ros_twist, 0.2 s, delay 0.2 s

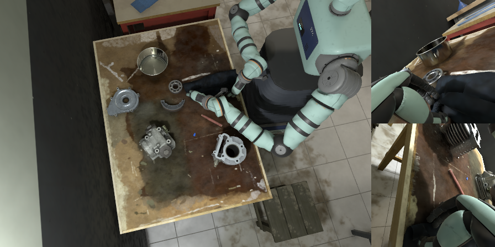R 349 94 23, 5 -34 -94, 62 75 -23, 26, tips 12 20 104, 18 59 105, 3 58 105. L 537 107 24, 5 -35 -94, -89 41 -20, 25, tips 12 -20 105, 18 -59 106, 3 -58 105. Base. Camera 633 538 1145, -3 -26 -97, -100 10 1

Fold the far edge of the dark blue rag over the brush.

right_twist: {linear: {x: 0.013, y: 0.044, z: 0.097}, angular: {x: 0.09, y: 0.05, z: 0.13}}
right_gripper: {position: 0.031}
right_thumb: {thumb_x: -0.001, thumb_y: -0.014, thumb_z: 0.000}
right_index: {index_x: 0.000, index_y: 0.014, index_z: 0.000}
right_middle: {middle_x: 0.000, middle_y: 0.011, middle_z: 0.000}
left_twist: {linear: {x: -0.025, y: 0.094, z: 0.116}, angular: {x: 0.09, y: 0.04, z: 0.09}}
left_gripper: {position: 0.027}
left_thumb: {thumb_x: 0.000, thumb_y: 0.000, thumb_z: 0.000}
left_index: {index_x: 0.000, index_y: 0.000, index_z: 0.000}
left_middle: {middle_x: 0.000, middle_y: 0.000, middle_z: 0.000}
cmd_vel: {linear: {x: 0.000, y: 0.000}, angular: {z: 0.00}}
